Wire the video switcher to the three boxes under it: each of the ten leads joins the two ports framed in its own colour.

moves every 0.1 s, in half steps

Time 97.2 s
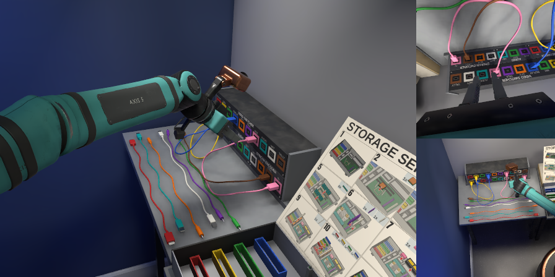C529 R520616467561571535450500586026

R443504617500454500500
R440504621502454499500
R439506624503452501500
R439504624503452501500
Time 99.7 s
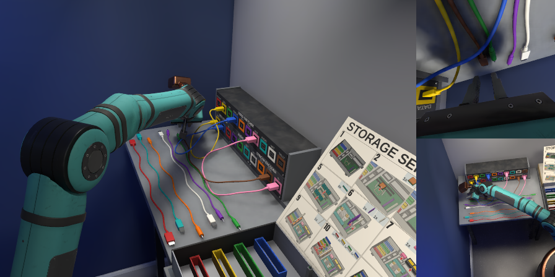C529 R480649550489571570401500485026

R497510499
R497524499
R497532499
R499530498
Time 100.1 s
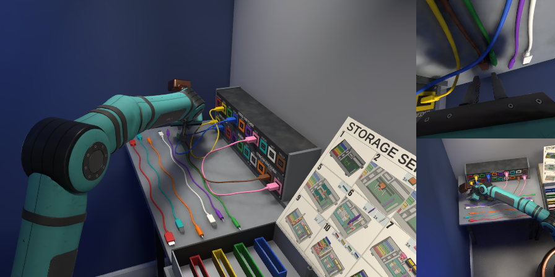C529 R480652550489571570401500485026

R499522498
R501514497500502500500
R504506498500508500500
R508500499502512499500
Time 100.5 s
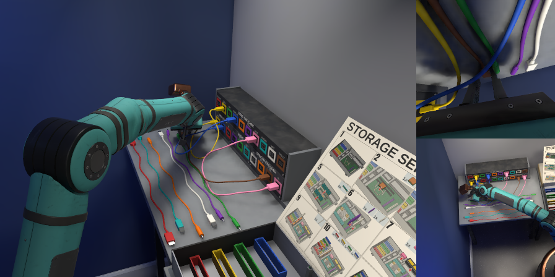C529 R480656550490571570401500486026

R513498499502520499500
R514498496500524500500
R509498490500524500500
R503496483500520500500
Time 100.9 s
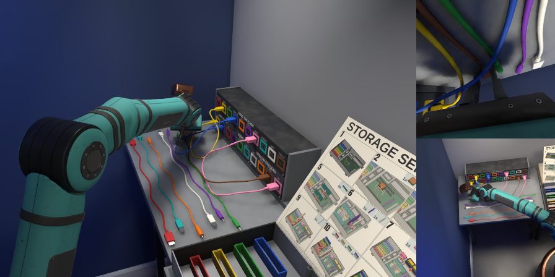C529 R482656550499571571400500499026

R501496478500516500500
R498498477500514500500
R497498479
R498500486
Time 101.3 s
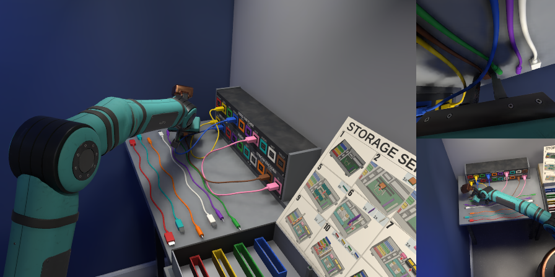C529 R482656547505570571400499507026

hold
R500500496
hold
hold
R499498494499494498500
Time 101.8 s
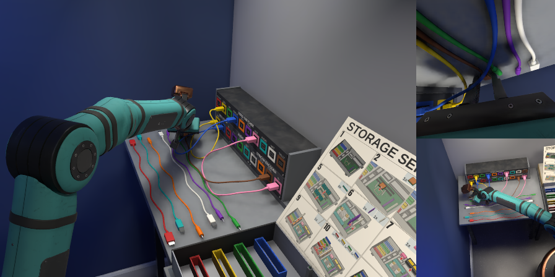C529 R482656546505570571400500508026

R500498491499486498500
R501498488498480501500
R501498487498478501500
R500498489500482500500
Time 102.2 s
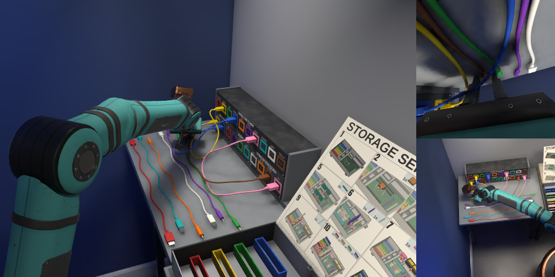C529 R482656544498571571400500497026

R500498491500486500500
hold
hold
hold
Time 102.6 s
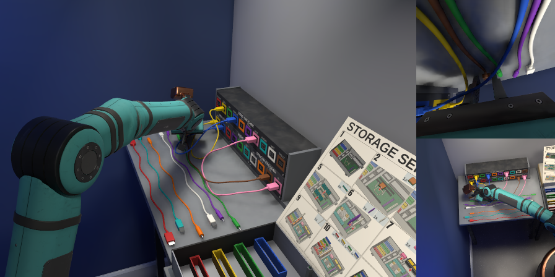C529 R483656544495570571400500492026

hold
R499500498500500500474
hold
hold
hold
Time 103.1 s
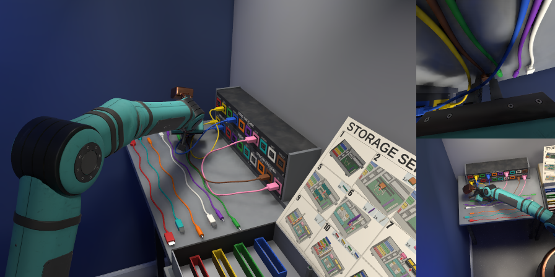C529 R483656544494570571400500492016

R498494505500504500500
R495482518500510500500
R490464526500516500500
R487444525500522500500
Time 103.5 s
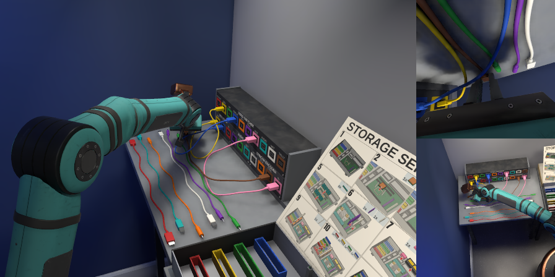C529 R482653547499571571400500498016

R481430511500526500500
R473422493502530499500
R458426469501532497500
R442434443501534497500
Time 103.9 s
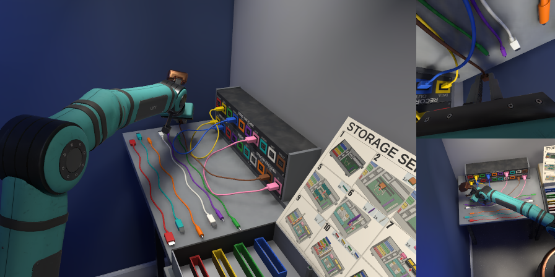C529 R477641545511570570401500516016

R431446419500536500500
R430454402500538500500
R440464389500538500500
R451472380500538500500
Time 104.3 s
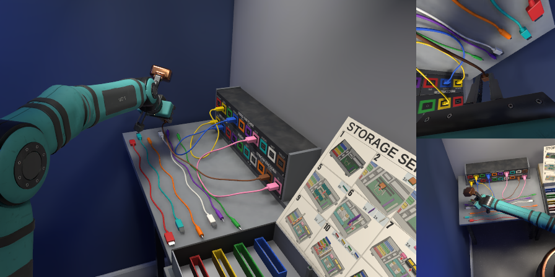C529 R465634529526570566407500537016

R467478372500538500500
R484482367498538501500
R506484366498536501500
R534482369498534501500
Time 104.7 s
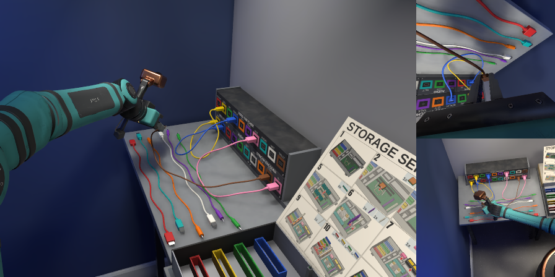C529 R463631506540570559417500556016

R559482377498532501500
R582480389498532501500
R595480399500528500500
R603480406499528498500
